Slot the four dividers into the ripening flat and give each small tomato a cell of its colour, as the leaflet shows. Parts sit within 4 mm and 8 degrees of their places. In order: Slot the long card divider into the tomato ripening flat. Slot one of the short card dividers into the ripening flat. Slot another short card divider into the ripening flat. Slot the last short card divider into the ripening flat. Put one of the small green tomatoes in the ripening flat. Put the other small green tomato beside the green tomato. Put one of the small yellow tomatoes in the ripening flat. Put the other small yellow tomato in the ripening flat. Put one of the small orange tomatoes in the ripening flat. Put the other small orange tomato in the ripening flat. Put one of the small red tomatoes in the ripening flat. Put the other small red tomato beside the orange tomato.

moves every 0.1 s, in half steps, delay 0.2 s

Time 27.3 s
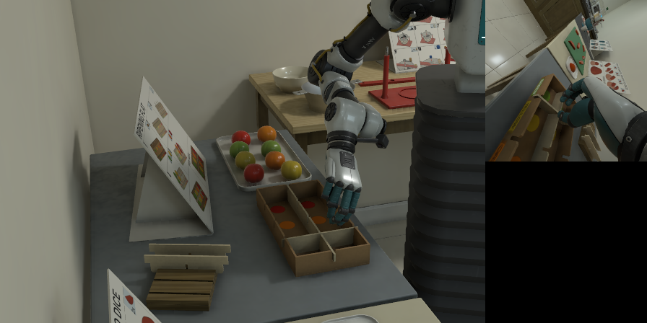C524 R547663539464592484522492403018t515530625i524563626m506563625r490540566l479539560e559616649

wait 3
R501500494
R500502493
hold
hold
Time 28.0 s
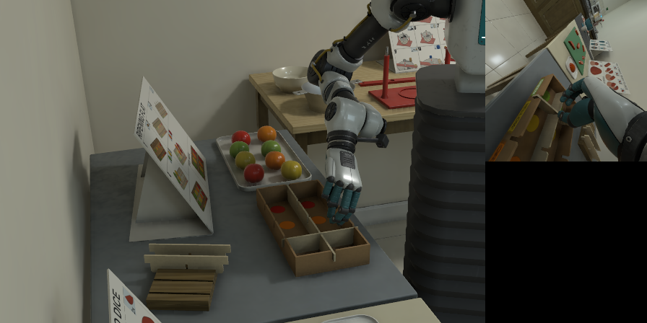C524 R547663539463592484522492403018t515530625i524563626m506563625r490540566l479539560e559617648

hold
B498499495
B492495481
R502498499 B485491464
B479489450
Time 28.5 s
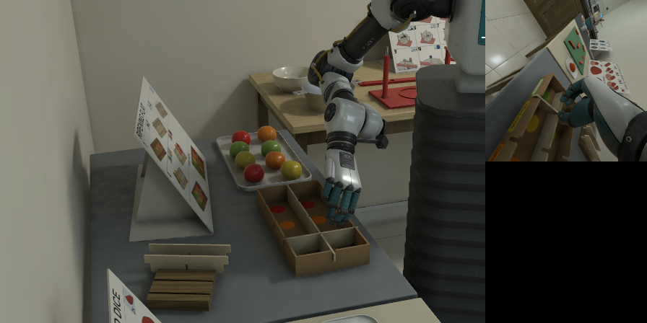C524 R546663540463592485521492402018t515530625i524563626m506563625r490540566l479539560e560617652

B476488444
B477488447
B482490458
B490494476
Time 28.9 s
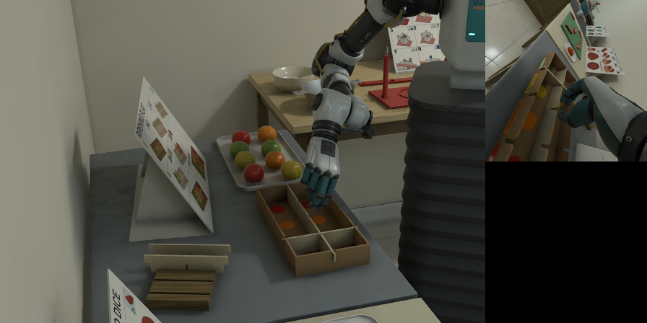C524 R536663566462592490506492401018t515530625i524563626m506563625r490540566l479539560e567617674

hold
hold
hold
hold
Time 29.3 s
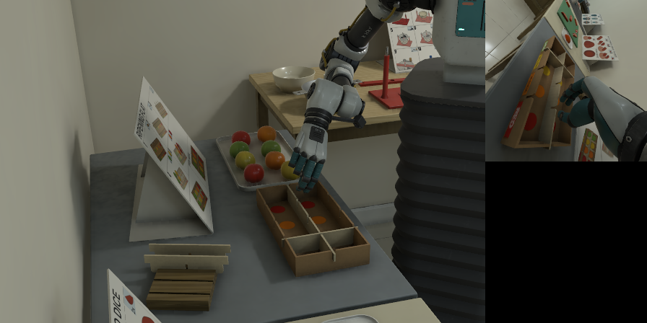C524 R533663576461592492500491400018t515530625i524563626m506563625r490540566l479539560e570618679

hold
hold
hold
hold
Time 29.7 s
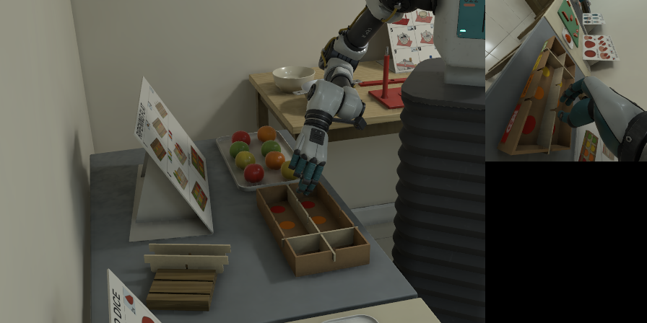C524 R533663576461592492500492400018t515530625i524563626m506563625r490540566l479539560e569617680

hold
hold
R489498485500500497500
R474498475501500494500
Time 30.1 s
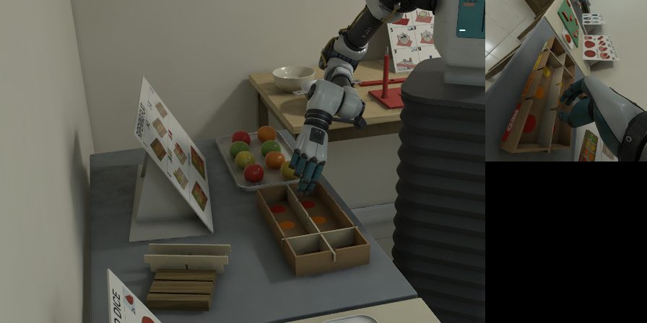C524 R533663576461592492500492400018t515530625i524563626m506563625r490540566l479539560e569617680

R450498455503502490500
R431498439503504488500
R421496429502504486500
R417494424503504483500
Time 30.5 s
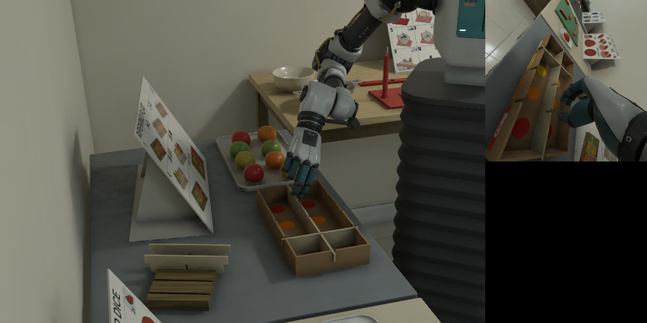C524 R526663569466594494499493400018t515530625i524563626m506563625r490540566l479539560e560619671

R414494424503502483500
R414494424503502483500
R416494426501504484500
R416494426501504484500
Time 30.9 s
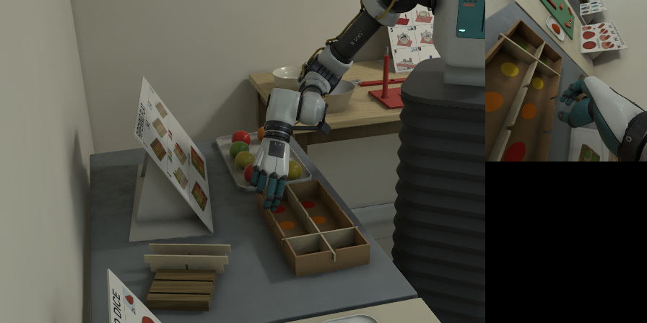C524 R509663554477597497496496400018t515530625i524563626m506563625r490540566l479539560e550624649

R414494427501504484500
R417494427501504484500
R424494434502504486500
R433494443502502489500
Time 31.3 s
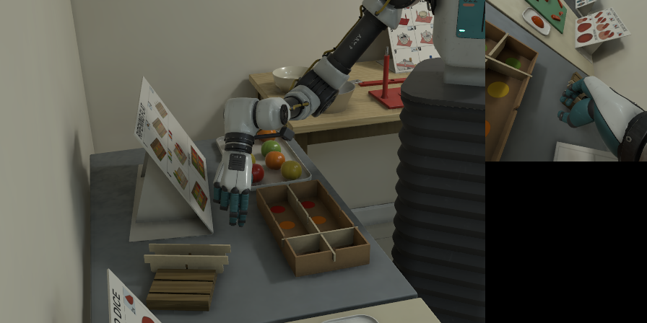C524 R491663539489599498493498400018t515530625i524563626m506563625r490540566l479539560e545623622

R446494453501502492500
R460496465501502494500
R477496479500502497500
hold
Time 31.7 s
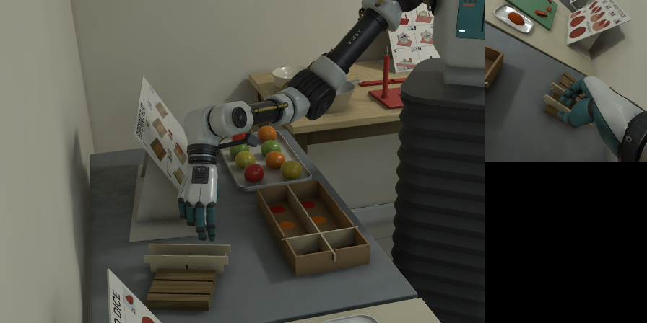C524 R478663527499600500491500400018t515530625i524563626m506563625r490540566l479539560e540613600

hold
R502496503
R501496502500500500500
hold
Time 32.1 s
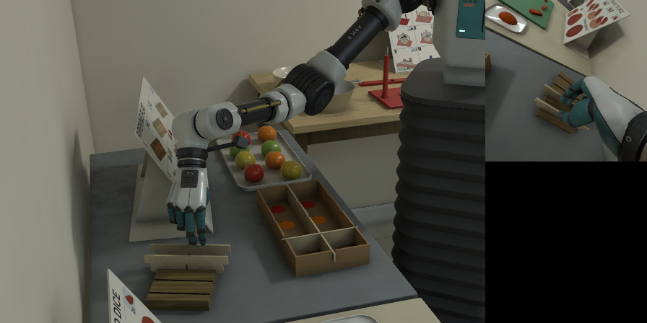C524 R476663525500600500491500400018t515530625i524563626m506563625r490540566l479539560e540611597

hold
hold
hold
R505494504
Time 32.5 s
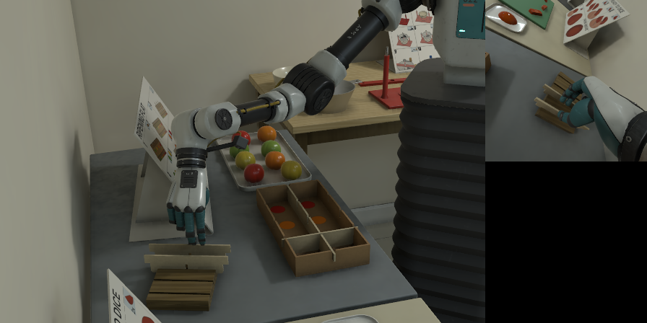C524 R476663525500600500491500400018t515530625i524563626m506563625r490540566l479539560e540611597

R506492505
R505494506
R504496505
hold
hold
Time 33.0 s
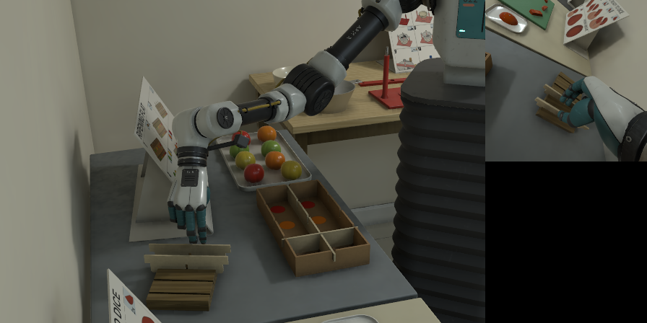C524 R476663526500600500491500400018t515530625i524563626m506563625r490540566l479539560e540611598

R503504500
R503516500
R503528500
R504534502t500506500i500494500m500495500
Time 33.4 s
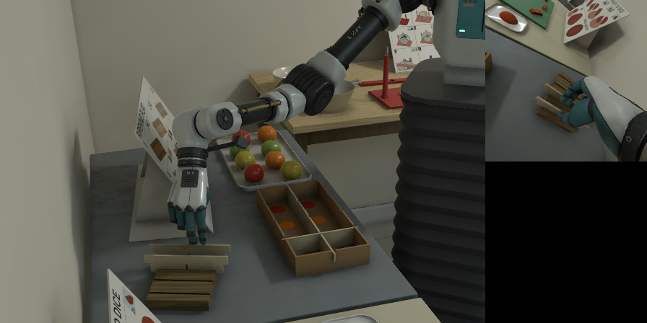C524 R476664526500600500491500400018t515530625i524563626m506563625r490540566l479539560e540611598

R504530502
R504518502t500506500i500494500m500495500
R503504500501500502500t500506500i500494500m500495500
Rt500506500i500494500m500495500
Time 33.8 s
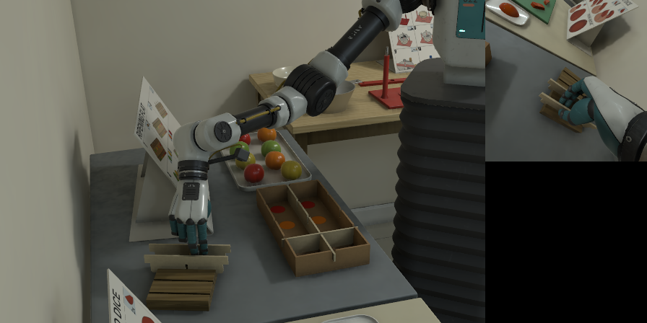C524 R476671526500600500491500400007t515536625i524557626m506558625r490540566l479539560e540611596

Rt500506500i500494500m500495500
Rt500504499i499497499m500499500
Rt501509497i498495498m500498498r500501499l500500499
R502498503t501513495i498494497m500496497r500500497l501500497
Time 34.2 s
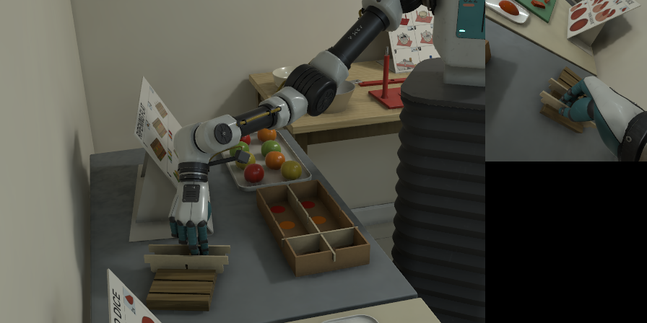C524 R476671525500600501491501400001t515538626i525554627m506554626r490540566l479539560e541611595

Rt501514495i498493497m500495497
Rr500500497l501501497
Ri498492497r500500497l501500497
R503492500r500500497l500500498
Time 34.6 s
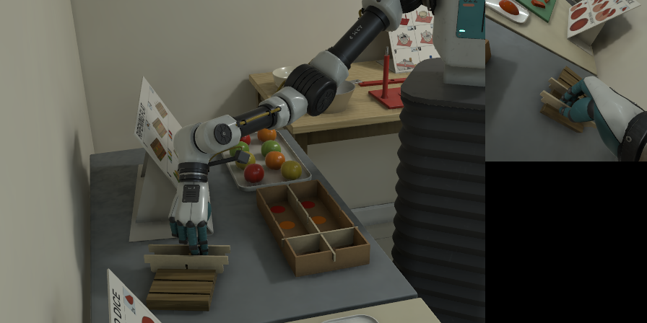C524 R476671526500600501491501400000t515540625i524554626m507555625r490540563l479539557e540611595

R503488500r500500497l500500498
R504478502
R504466502r500501497l500501498
R508454504
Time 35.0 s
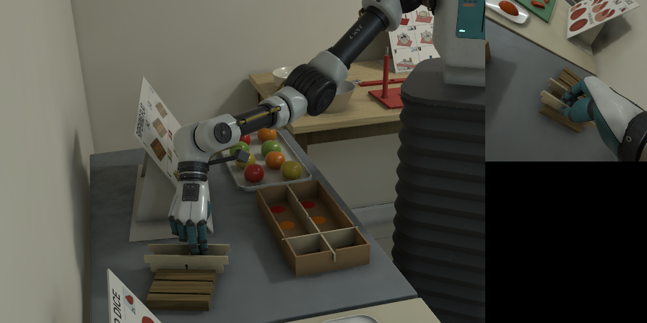C524 R476670526500600501491501400000t515540625i524554626m507555625r490540560l479540554e540611596

R515448507
R532454516499496498500t502513495i499493497r500501498l500501498
R555466527497492500500
R577482538497488500500
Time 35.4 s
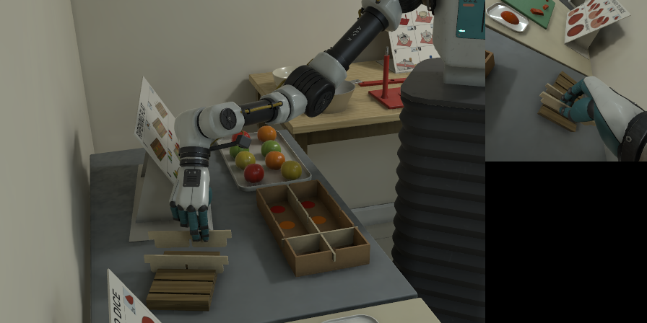C524 R479661527500600500492500400000t515540625i524554626m507555625r490541557l478541552e540614602

R595492545497486500500i498494498r499502499l500501500
R603496549496486498500
R605498549496484498500
R604498547496484498500
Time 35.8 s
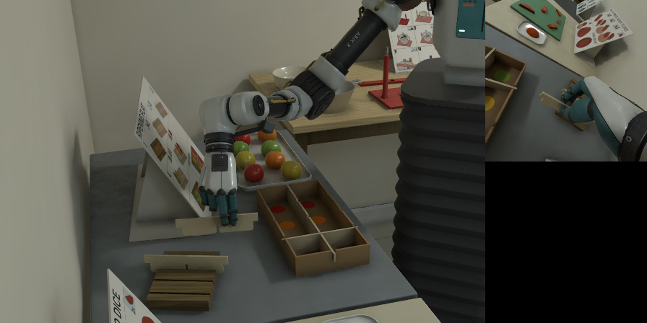C524 R496659536499600498500498400000t515540624i524554626m507555625r490543556l478542551e543622623

R605498549496484498500
R603498549496486498500
R603500549498486497500
R600500548498486497500
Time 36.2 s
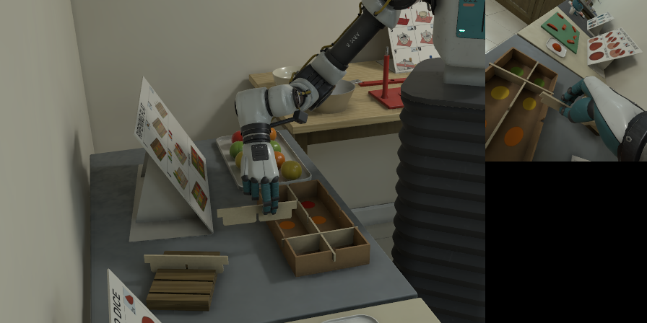C524 R518658546500600495511495401000t515540624i524554626m507555625r490543556l478542551e546623644

R595498545496486498500
R582498537497488500500
R559498526499490498500
R534500512499494498500
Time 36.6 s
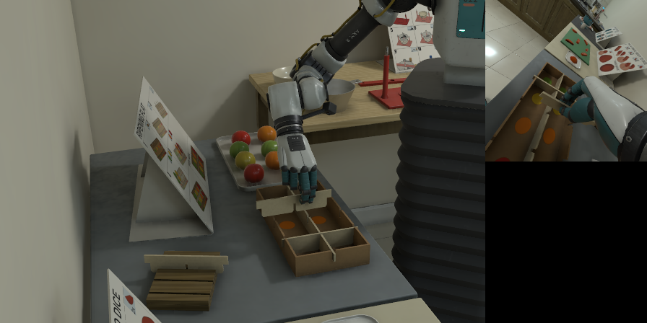C524 R537658556501600493521493402000t515540624i524554626m507555625r490543556l478542551e549618659

R515500504
hold
hold
R500498497
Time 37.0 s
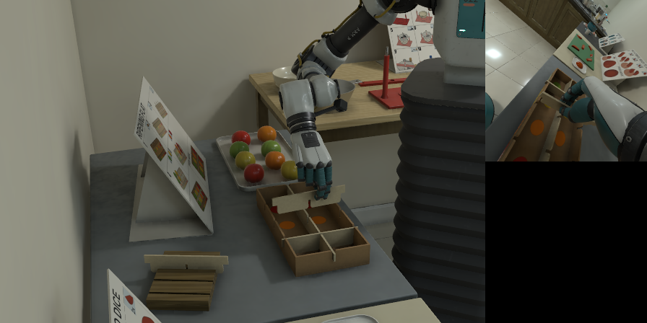C524 R541659558502600492523492403000t515540624i524554626m507555625r490543556l478542551e549617662

hold
R500498497
R499500496
hold
R501500494
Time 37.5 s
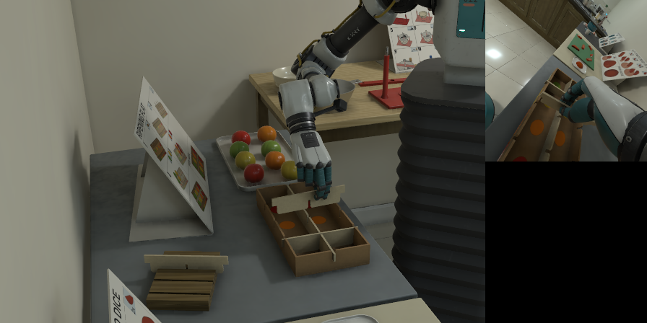C524 R541659558502600492523492403000t515540624i524554626m507555625r490543556l478542551e549617662

R502498496
hold
hold
R502502499501502502500
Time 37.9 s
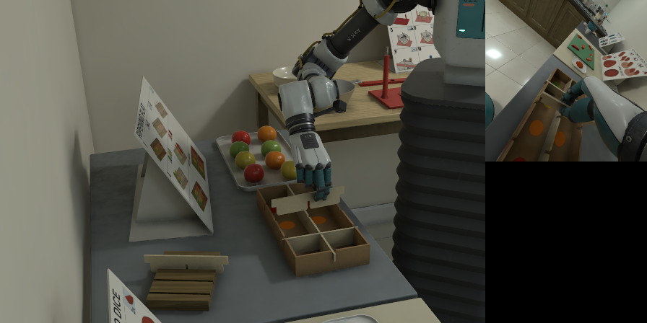C524 R541659557502600492523492403000t515540624i524554626m507555625r490543556l478542551e550618661

R503508500501508502500
R504516502500510503500
R503524500
R502528499
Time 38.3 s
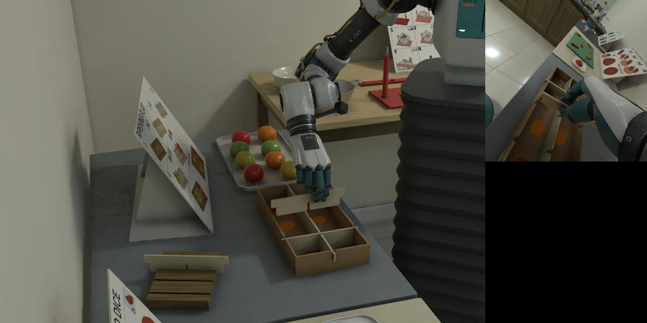C524 R541661558501600492519492402000t515540624i524554626m507555625r490543556l478542551e553621661

R502528499
R502528499t503512496m499494497
R502528499
R503526498
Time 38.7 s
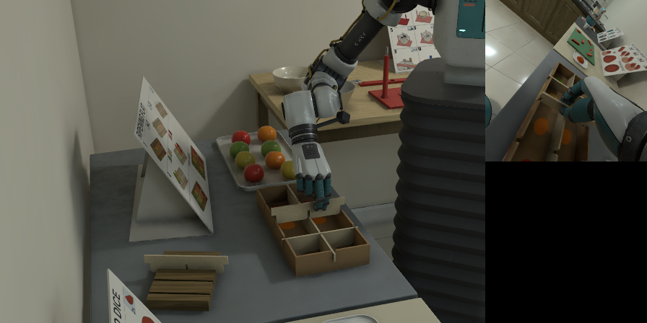C524 R541667558500600492518492402000t515540625i524554626m507555625r490543556l478542551e559625660

R503522498
R500520497
R500516497
R502510499
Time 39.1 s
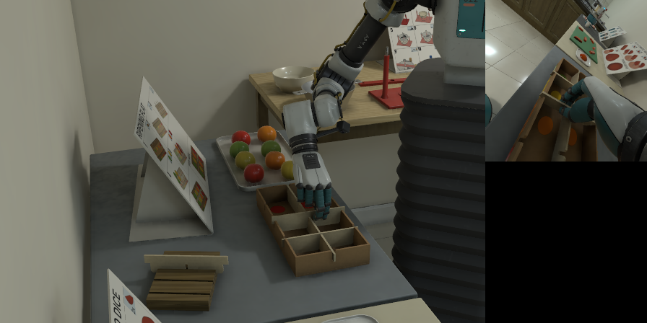C524 R541673558500600492518492402000t515540625i524554626m506555625r490543556l478542551e563628659

hold
hold
Rt502509497i499495498m499496498
Rt500503499i500499499m500499499
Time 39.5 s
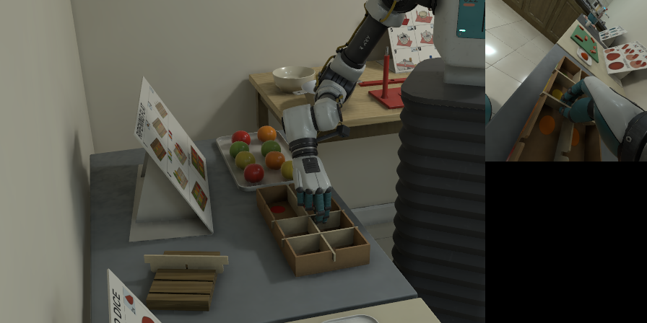C524 R541674558500600492518492402000t515540625i524554626m506555625r490543556l478542551e564629659

Rt500499500i500501500m500501500
R500498497t500497500i500504500m500503500
Rt500494500i500506500m500505500
Rt500491500i499509500m500509500r500499502l500500503
R502498499t500494500i499506500m500505500r500498506l501498505
Rr500499504l501497506
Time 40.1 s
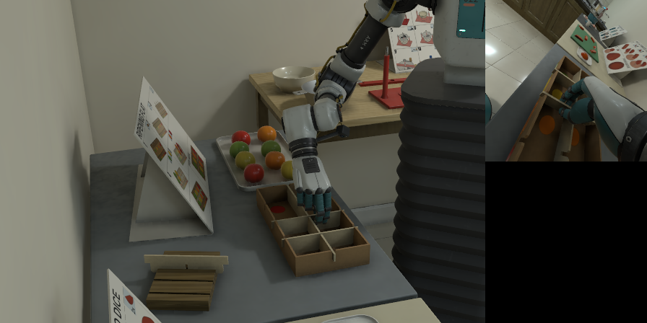C524 R541674558500600492518492402009t515535625i524559626m506559625r490543556l478542551e564629658

Rr501497504l500499503
Ri500499500r501498503l500500502
Rr500499503l500500502
Rr500500502
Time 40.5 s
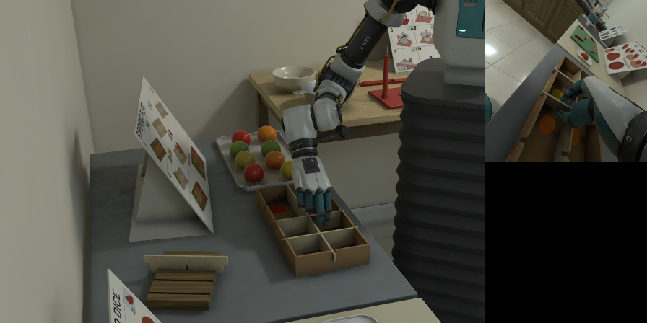C524 R541674558500600492518492402018t515531625i523563626m506563625r490540562l478540557e564629659

Rr500500502
R502492499r500500502l501500501
R502484499r500501502l501499501
R502472499
R499460496
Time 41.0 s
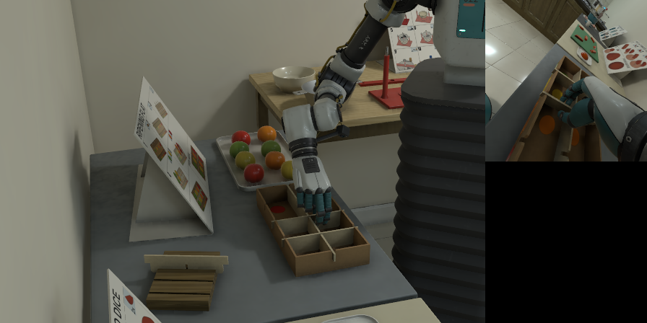C524 R541673558500600492518492402017t515530625i523562626m506563625r490539565l479540559e563628659

R490454490501502502500
R476456481502504506500i500501500
R451470464501508512500
R431484449502510516500
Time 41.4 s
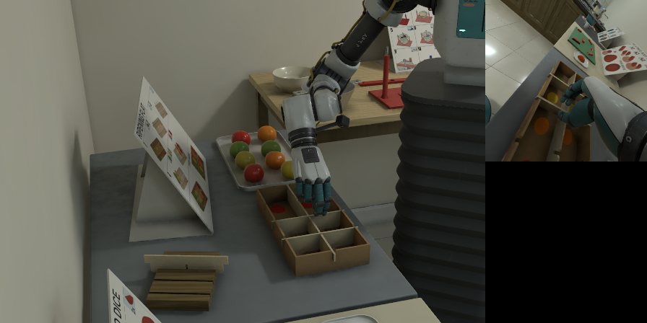C524 R539666557499600493518493402017t515530625i523562626m506563625r490540566l479539560e557625658

R418492439503512520500
R413496435504512522500
R409498433504512522500
R407498434504512522500
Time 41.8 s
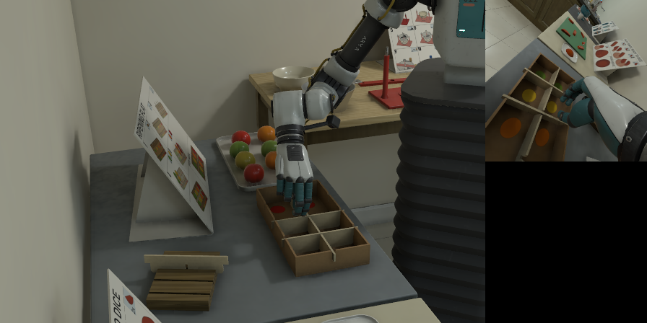C524 R524663546487599494511496401018t515530625i523563626m506563625r490540566l479539560e558632641

R408498436502514523500
R408498436502514523500
R410500435502512523500
R411498436502512523500
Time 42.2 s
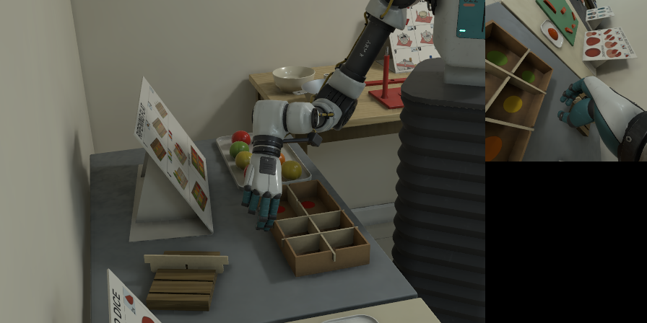C524 R504663533472596498502499400018t515530625i523563626m506563625r490540566l479539560e558632618

R413498439502512523500
R421498446501512522500
R442498458500508517500
R463496473501506512500
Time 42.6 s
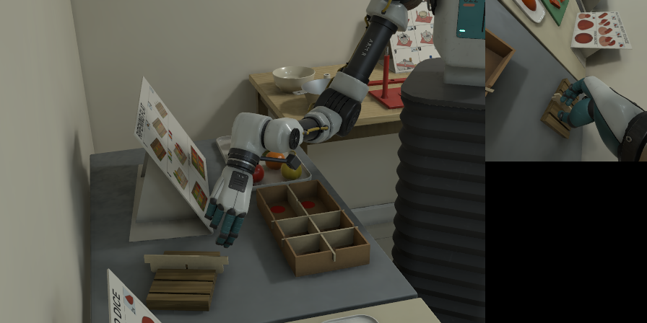C524 R485663520459591503494501400018t515530625i523563626m506563625r490540566l479539560e556626599

R485496489500502507500
hold
hold
hold
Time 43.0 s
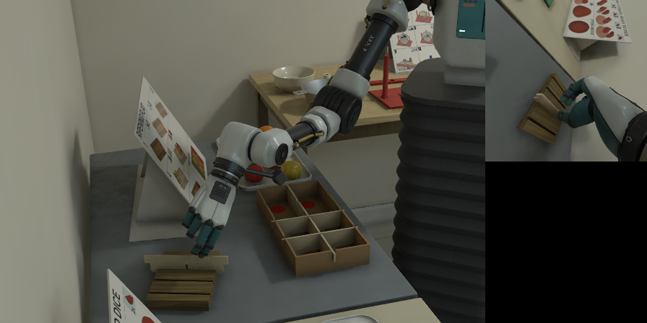C524 R477663514453588505490501400018t515530625i523563626m506563625r490540566l479539560e556623593

hold
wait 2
R502496503
hold
R502494503
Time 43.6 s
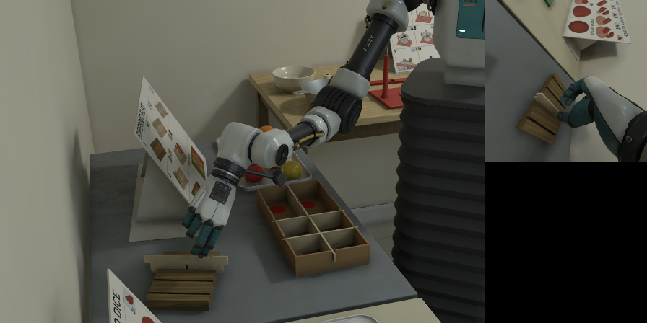C524 R477663515453588505490500400018t515530625i523563626m506563625r490540566l479539560e556623593

hold
hold
R504498502
R504506502
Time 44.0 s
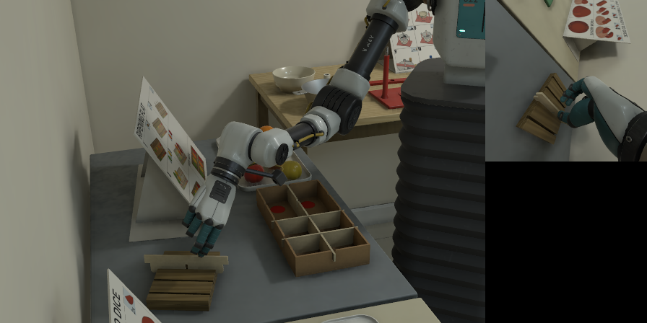C524 R477663515453588505490500400018t515530625i523563626m506563625r490540566l479539560e555623594

R503516500
R504528499
R504534499t500506500i500494500m500496501
R504528502
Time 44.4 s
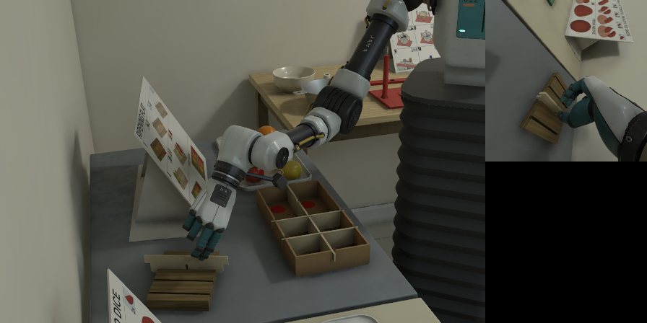C524 R477667515453588505490500400018t515530625i523563626m506563625r490540566l479539560e556623593

R503518500t500506500i500494500m500495500
R503506500t500506500i500494500m500494500
Rt500505500i500494500m500494500
Rt500506500i500494500m500494500
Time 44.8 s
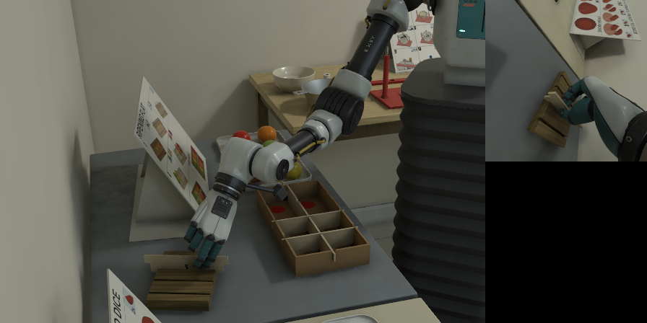C524 R477672515453588505490501400004t515537625i523556626m506557626r490540566l479539560e557623593

Rt500504499i500497499m500498499
Rt501509497i499496498m500498498r500500498l500501499
Rt501514495i498495497m499496497r500500497l500500497
Rt501514495i498494497m499495497l501500497
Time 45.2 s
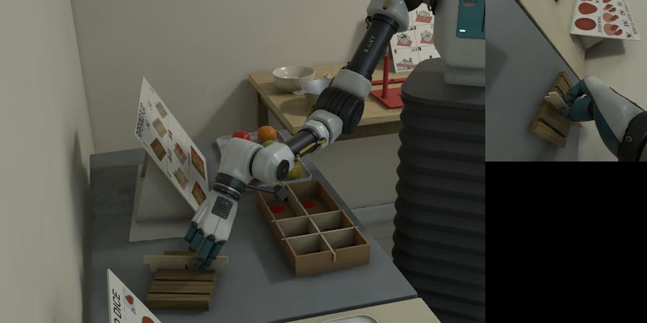C524 R477672515453588505490500400001t515539625i524554626m506555626r490540566l479539559e557623593

R503496500r500500497l501500497
Rt502512495m500494497r500500497l501501497
R503494500
R503488500t502512496r500500497l500500498
R503478500l500500498
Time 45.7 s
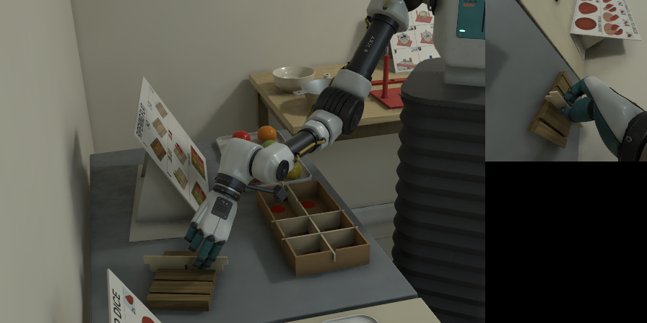C524 R477672515453588505490500400000t515540624i523554626m506555625r491540562l479540555e557623593

R504464502r499500497l500500498
R506454505
R514448512
R527454527498496501500r500501499l500501499
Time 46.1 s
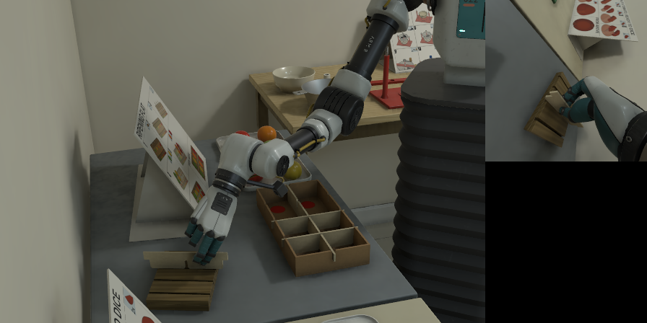C524 R478667515452588505490500400000t515540625i523554626m506555625r490540558l479540553e556624594

R547468547498492501500
R566482566497490500500
R577492578497490500500r500501499l500501499
R583498583497488500500
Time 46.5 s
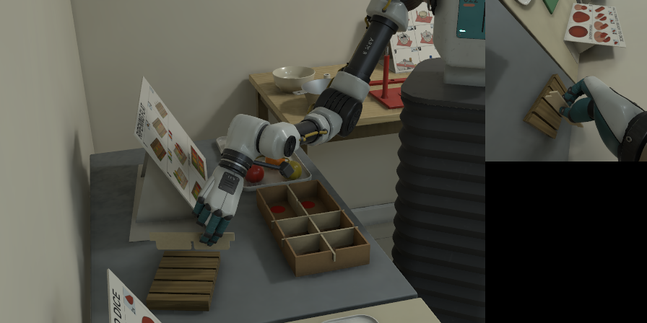C524 R484659522452588502494499400000t515540625i523554626m506555625r490540557l479541552e558630607

R583498583497488500500
R584498580499488498500r500502499
R584498580499488498500
R582500581497486500500
